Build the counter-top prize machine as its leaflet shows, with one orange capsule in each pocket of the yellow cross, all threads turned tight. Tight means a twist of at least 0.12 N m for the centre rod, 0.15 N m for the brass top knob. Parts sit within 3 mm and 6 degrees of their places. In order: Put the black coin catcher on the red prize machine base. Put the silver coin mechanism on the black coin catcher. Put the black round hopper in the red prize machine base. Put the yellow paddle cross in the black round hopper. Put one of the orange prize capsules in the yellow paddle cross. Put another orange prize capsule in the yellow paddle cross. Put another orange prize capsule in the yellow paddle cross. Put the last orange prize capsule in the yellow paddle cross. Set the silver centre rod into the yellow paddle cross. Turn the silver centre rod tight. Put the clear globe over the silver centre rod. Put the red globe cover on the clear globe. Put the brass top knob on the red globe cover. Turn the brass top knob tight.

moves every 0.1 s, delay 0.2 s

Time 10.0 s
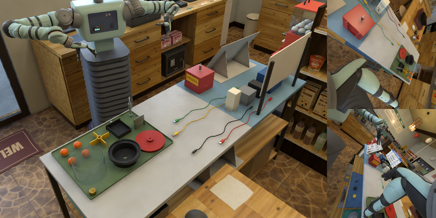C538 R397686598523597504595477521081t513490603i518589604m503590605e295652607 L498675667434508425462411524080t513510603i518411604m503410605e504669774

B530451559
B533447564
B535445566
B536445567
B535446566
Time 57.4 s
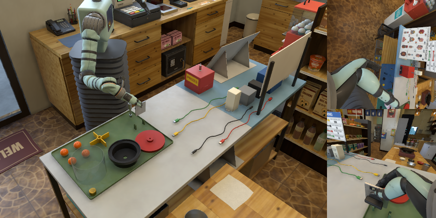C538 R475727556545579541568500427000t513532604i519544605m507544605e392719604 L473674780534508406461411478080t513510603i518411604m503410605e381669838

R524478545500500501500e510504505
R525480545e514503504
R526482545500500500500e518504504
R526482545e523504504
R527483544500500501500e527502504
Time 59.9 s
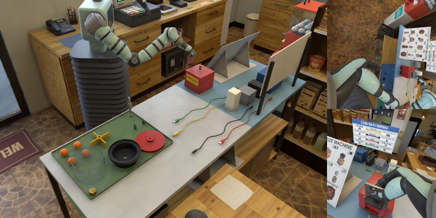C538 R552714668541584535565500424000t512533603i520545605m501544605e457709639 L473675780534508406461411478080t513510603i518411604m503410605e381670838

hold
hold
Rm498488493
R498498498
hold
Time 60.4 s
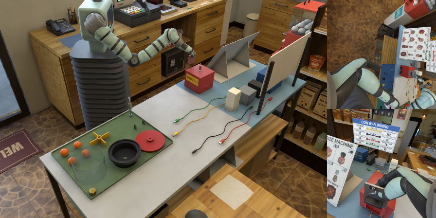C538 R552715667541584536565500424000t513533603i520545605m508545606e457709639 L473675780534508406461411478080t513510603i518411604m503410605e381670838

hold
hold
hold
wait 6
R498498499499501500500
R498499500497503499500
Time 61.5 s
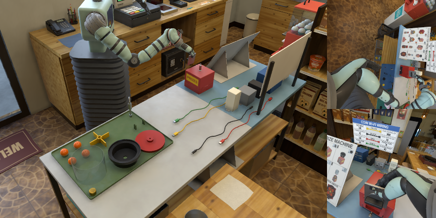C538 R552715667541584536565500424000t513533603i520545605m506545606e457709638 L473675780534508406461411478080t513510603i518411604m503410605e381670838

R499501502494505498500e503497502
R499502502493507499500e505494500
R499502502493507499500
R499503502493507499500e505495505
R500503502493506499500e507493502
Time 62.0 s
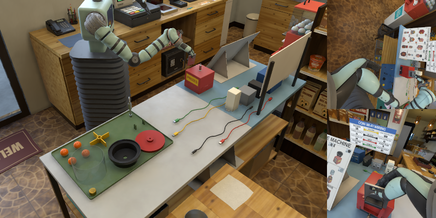C538 R552716668545586524558492419000t513533603i520545605m506545606e458708640 L473675780534508406461411478080t513510603i518411604m503410605e381669838

R500503500496504499500
R500503498
R500502497
R501500497
R502499498
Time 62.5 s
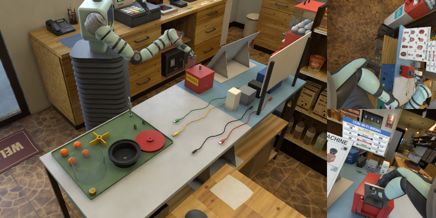C538 R553719668548587514552485416000t513533603i520545605m506545606e460707641 L473675780534508406461411478080t513510603i518411604m503410605e381669838

R502499499
R503499500501500499500
R503499501502500498500
R500500500502499497500
R497501498503498496500
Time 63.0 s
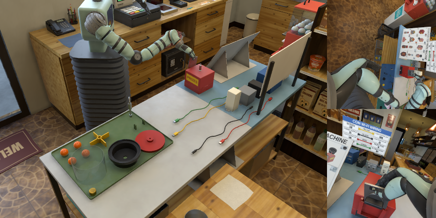C538 R555720668549586515552485416000t512533603i520545605m506545606e461706641 L473675780534508406461411478080t513510603i518411604m503410605e381669838

R497502497504498496500
R497502496504497496500
R498501495503493497500
R499500494501489499500
R498500495501491499500
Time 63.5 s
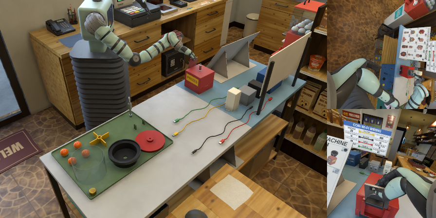C538 R554721667553582522555487418000t512533603i520545605m506545606e457708635 L473675780533508406461411478080t513510603i518411604m503410605e381669838

R497501496503497498500
R496502497502501497500
R496503499501503498500
R496503500501505499500
R497502500501505500500
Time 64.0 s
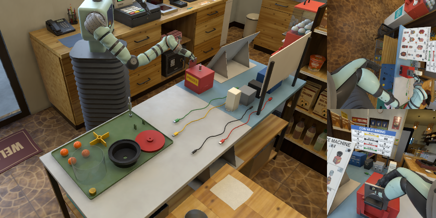C538 R553723666554579529561487422000t513533603i520545605m506545606e455709631 L473675780534508406461411478080t513510603i518411604m503410605e381670838

R498501500500503500500t503520491
R498499500
hold
hold
hold
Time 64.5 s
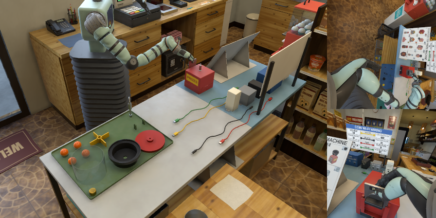C538 R553725666556579526557487419000t513533603i520545605m506545606e454710633 L473675780534508406461411478080t513510603i518411604m503410605e381669838

R499501499501500500500
R499505498502501500500
R500510498503501501500
R500512498503501501500
R499509498502502501500
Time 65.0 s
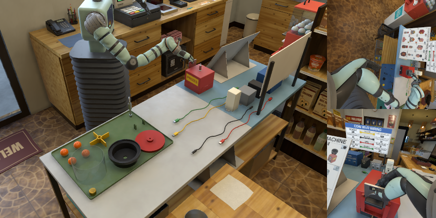C538 R553728666555579528556490418000t513533603i520545605m506545606e454711633 L473675780534508406461411478080t513510603i518411604m503410605e381670838

R499506498
R499502499501500500500
hold
hold
R499498499t502516494i498493497m499490495
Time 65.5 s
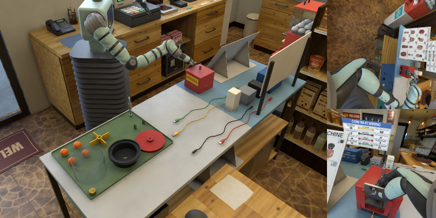C538 R553731666555579529555492417000t513533603i520545605m506545606e453712634 L473675780534508406461411478080t513510603i518411604m503410605e381670838

Rt501505498i499498499m499497498
Rt500499500i500501500m500501500
Ri500501500m500501500
Rt500499500i500502500m500502500
Rt500497500i500504500m500504500
Rt500494500i500507500m499508499
Ri500506500
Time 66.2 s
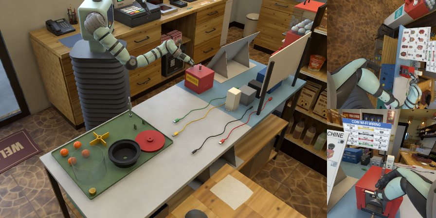C538 R553731666555578529555492417005t512530604i520547605m506548606e453712634 L473675780534508406461411478080t513510603i518411604m503410605e381669838

Rt500496501
hold
Ri500501500
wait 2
R499492499
R498485500
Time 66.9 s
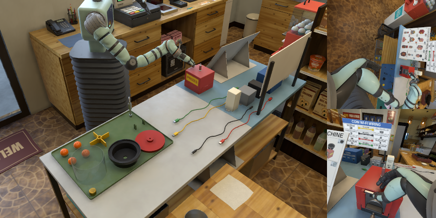C538 R553731666555579529555492417017t512524605i520554605m505554605e453712634 L473675780534508406461411478080t513510603i518411604m503410605e381669838

R493474505500501500500
R488466509e502500508
R483467503499502499500e498503503
R478473492499503498500
R474484474500504496500
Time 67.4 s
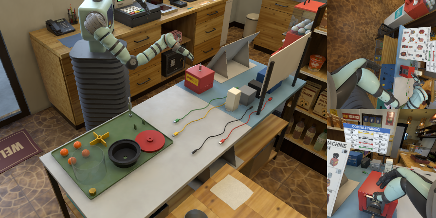C538 R549718668556578527553491416017t512524605i520554605m505554605e454712636 L473675780533508406461411478080t513510603i518411604m503410605e381670838

R471493460501505494500
R470497453501506494500e467513469
R470498452501506494500t500497500i500503501m500503501e466509467
R470498453501506493500t500492500i500509501m500508501e464508468
R470499454500506493500t500487500i500514500m500513500e462506469
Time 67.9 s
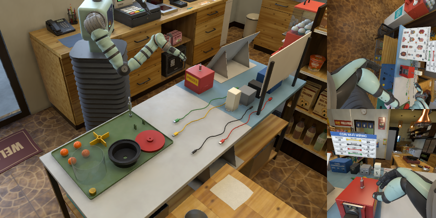C538 R534713648566572523545488411018t512524605i520554605m505555605e439719623 L473674780533508406461411478080t513510603i518411604m503410605e381669838

R470499454499505494500t500484500i500516500m500516500e460502469
R470499453498506494500e458498470
R470500453498506494500e458495472
R471500454497506494500e458493474
R471500455496507494500e459490477
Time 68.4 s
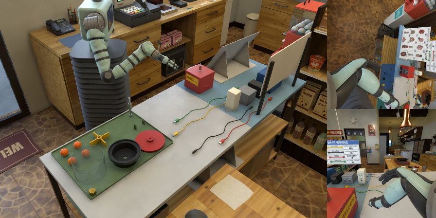C538 R518713622576563515533482408054t512506605i520573606m505573606e416719606 L473675780533508406461411478080t513510603i518411604m503410605e381669838

R472500455495507495500
R472501455493507497500
R472502455493507498500e464485485
R472502455492508499500e467483486
R473502454491508500500e470484490
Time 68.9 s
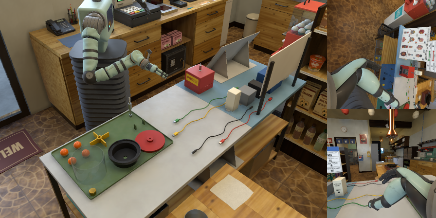C538 R503713597582558499520470407055t512505605i520573606m505573606e394712595 L473675780533508406461411478080t513510603i518411604m503410605e381670838

R474502454491508502500e473485492
R474502455491509503500e476484493
R474503455491509505500e479484494
R474504456490508506500e482484494
R474504456490509508500e485485494
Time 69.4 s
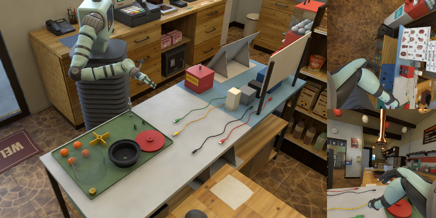C538 R488715571577559477508455411055t512505605i520573606m505573606e379702589 L473674780533508406461411478080t513510603i518411604m503410605e381669838

R475504455491509509500e488485494
R476506455491509510500e491486494
R476507455491509511500e494487494
R476507455491509512500e497487494
R476509456491509513500e500489494
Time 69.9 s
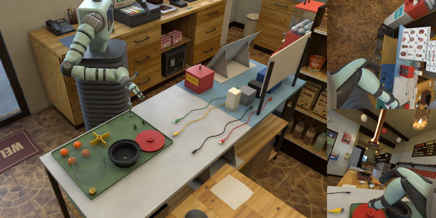C538 R474719545561565455504441420055t512505605i520573606m505573606e373694586 L473674780534508406461411478080t513510603i518411604m503410605e381670838

R476511457491510513500e503492494
R477513457491510513500e506494494
R478515458491509514500
R479519461492509514500
R482525465492508513500
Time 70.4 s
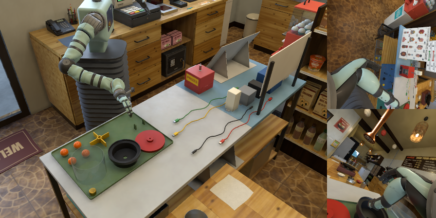C538 R460726520535567435508429430055t512505605i520573606m505573606e375689582 L473674780534508406461411478080t513510603i518411604m503410605e381670838

R485529471492507511500
R491526482495505507500e518512502
R497520493498502504500
R499510499
hold
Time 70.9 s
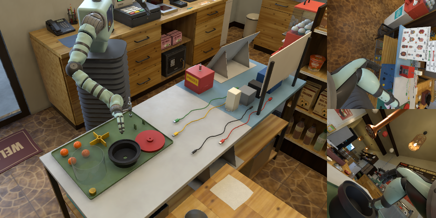C538 R453740506517564425513423438055t512505605i520573606m505573606e383695583 L473674780534508406461411478080t513510603i518411604m503410605e381669838

R500499501
hold
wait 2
R501499501
R502499501
hold
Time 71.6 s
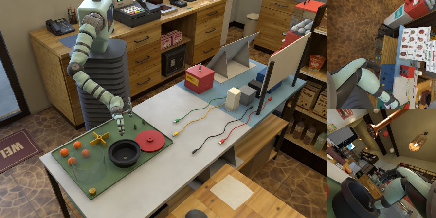C538 R452741506517564425514423437055t512505605i520573606m505573606e384695583 L473674780534508406461411478080t513510603i518411604m503410605e381669838

hold
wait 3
R500498501500501500500
hold
hold
hold
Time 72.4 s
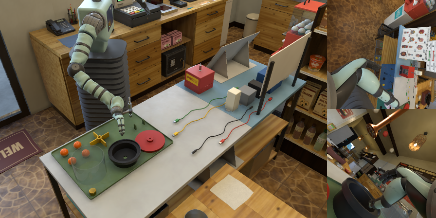C538 R453741506516564425513423437055t512505605i520573606m505573606e384696583 L473674780534508406461411478080t513510603i518411604m503410605e381669838

R500504499
R500511499
R500518499
R500523498500499500500
R501522498
R501517498
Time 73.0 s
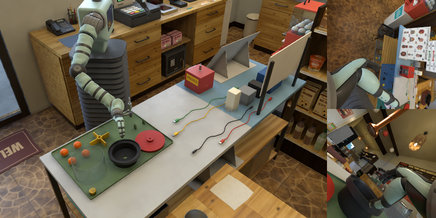C538 R453747506517564425513423437055t512505605i520573606m505573606e388700585 L473674780534508406461411478080t513510603i518411604m503410605e381669838

R500515499
R500514499
R500510499
R500506499
hold
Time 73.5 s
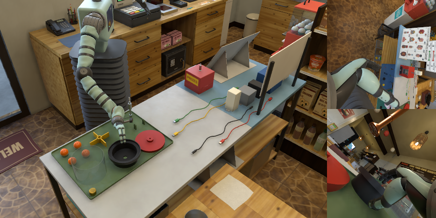C538 R453757504517564425513423438055t512505605i520573606m505573606e394705588 L473674780534508406461411478080t513510603i518411604m503410605e381669838

hold
Rt501501500i500499500m500497500
Rt500503500i500497500m500495500
Rm500495500
Rt500503500i500497500m500495500
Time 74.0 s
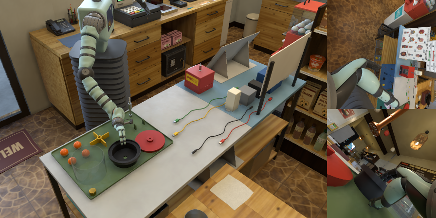C538 R453758504517564425513423437052t512508605i520573606m505572606e395705588 L473674780534508406461411478080t513510603i518411604m503410605e381669838

Rt500503500i500496500m500495500
Rt500503500i500496500m500494500
Rt500504500i500495500m500494500
Ri500495500m500494500
Rt500504500i500494500m500494500
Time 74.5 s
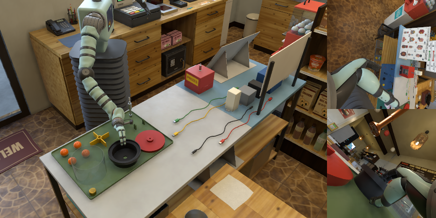C538 R453758504517564425513423437040t513512605i520567606m505563606e395705588 L473674780534508406461411478080t513510603i518411604m503410605e381669838

Rt500505500i500494500m500494500
Rt500505500i500493500m500494500
Rt500505500i500493500m500494500
Rt500506500i500493500m500494500
Rt500506499i500493499m500494499
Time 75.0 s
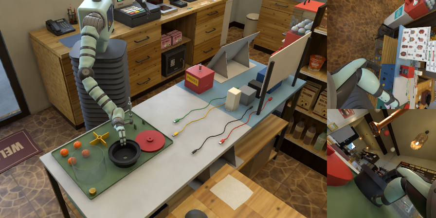C538 R453758504517564425513423437025t513519605i520558606m505554606e395705588 L473674780534508406461411478080t513510603i518411604m503410605e381669838

Rt500506499i500493499
Rt500505500i500499500m500500499
Rt500504500i500501500
Rt500501500i500498500m500499500
Rt500504498i499495498m500496499
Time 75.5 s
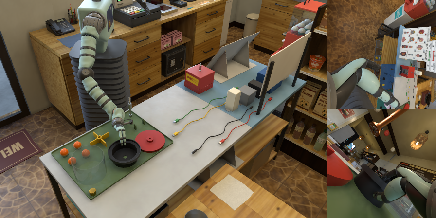C538 R453758504517564425513423437010t513527604i520550605m505548605e395705588 L473674780534508406461411478080t513510603i518411604m503410605e381669838

Rt501509497i499492498m500494498
Rt501510497m500494498
Rt501510497i499494498
Ri499494498m499495498
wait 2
R500496500
R500491500
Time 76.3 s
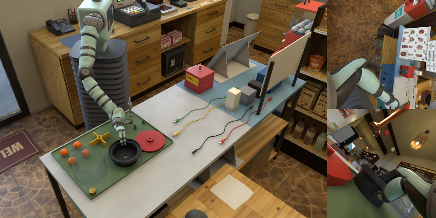C538 R453758504517564425513423437006t513528604i520548605m505546605e395705588 L473674780534508406461411478080t513510603i518411604m503410605e381669838

R501480501e488489492
R500468501
R500458501
R501453502
R506452510500498500500
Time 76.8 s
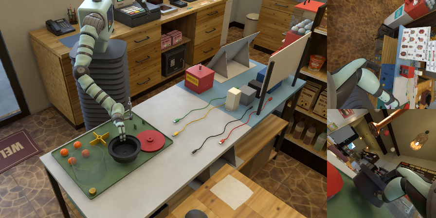C538 R453746504517565426514424437006t512528604i520547605m505546605e387698584 L473674779534508406461411478080t513510603i518411604m503410605e381670838

R512452519500496500500e482475491
R517457527499494500500e486478493
R521464533499493500500e490485496
R524469537499492500500e494491498
R525473540499491500500e497493498
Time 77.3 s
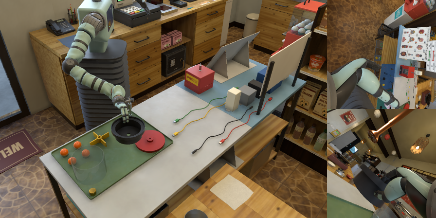C538 R460723516523565428519424438005t512529604i520547605m505546605e378687580 L473674780534508406461411478080t513510603i518411604m503410605e381670838

R526476542499490500500e500495498
R526479542499490500500e504498498
R526481542500490499500e508500498
R527483544500490499500e509502498
R527485544499489500500
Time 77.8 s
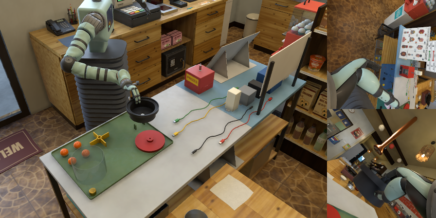C538 R474712539535565433530424442005t512529604i520547605m505546605e379685579 L473674780534508406461411478080t513510603i518411604m503410605e381669838

R528485544499489500500
R528487544500489499500e518507499
R528488544500489499500e521505498
R528488544500489500500e523507499
R528490545500489500500e525509501
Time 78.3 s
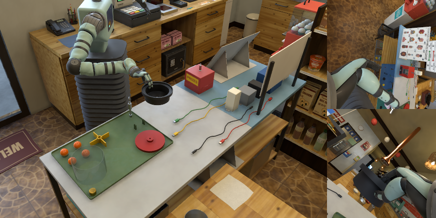C538 R490705563547565441541424449005t512529604i520547605m505546605e388688578 L473674780534508406461411478080t513510603i518411604m503410605e381669838

R528491545500488499500e527510503
R528491545500488499500e528510504
R528492544500489499500e531511505
R529493544500489499500e532510507
R529494544500488500500e532510509
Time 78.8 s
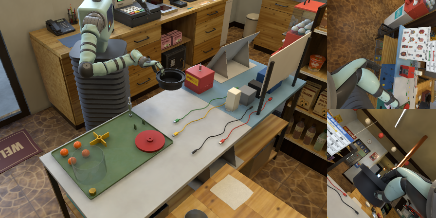C538 R505701588558565451550424459005t512529604i520547605m505546605e403694581 L473674780534508406461411478080t513510603i518411604m503410605e381669838

R529494545500488500500e533509510
R529496545500488499500e534508512
R530496544500488499500e533507514
R529497544500488499500e533506515
R529498544500489499500e533504516
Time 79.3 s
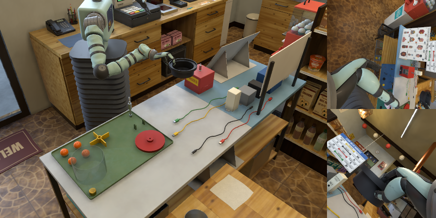C538 R522700613567565464558424470005t512529604i520547605m505546605e422700587 L473675780534508406461411478080t513510603i518411604m503410605e381669838

R529499544500489499500e533503518
R529500544500489499500e531501519
R528503544501489500500e530501520
R528504544501489500500e529499521
R527507542500489499500e527499521
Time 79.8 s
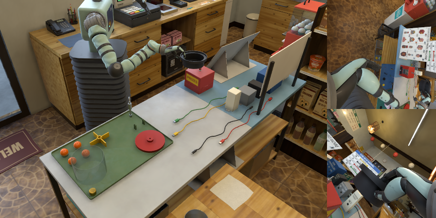C538 R538702637573565478563424482005t512529604i520547605m505546605e439702598 L473675780534508406461411478080t513510603i518411604m503410605e381669838

R524510538500490499500e522499521
R516512527500493499500t503509497m500495497e514501516
R508510515500496499500e507502509
R502506506e503502504
hold
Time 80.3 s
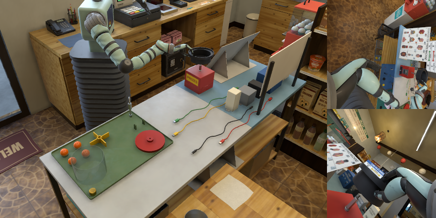C538 R549708655575565488564424491005t513529604i520547605m505546605e449702608 L473675780534508406461411478080t513510603i518411604m503410605e381670838

hold
hold
R499498499
hold
hold
R498497498
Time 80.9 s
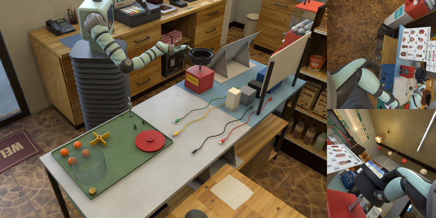C538 R549709655575565488564424491005t513529603i520547605m505546605e450702608 L473675780534508406461411478080t513510603i518411604m503410605e381670838

hold
R498498499500500499500
hold
hold
hold
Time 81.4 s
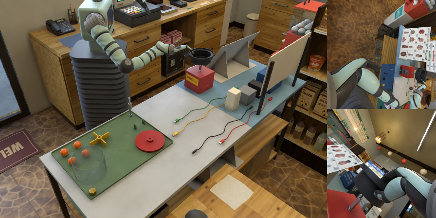C538 R549709655576565488564424491005t513529603i520547605m505546604e449702608 L473675780534508406461411478080t513510603i518411604m503410605e381670838

hold
hold
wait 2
R499501499501500500500
R500505498502500501500
R500510498
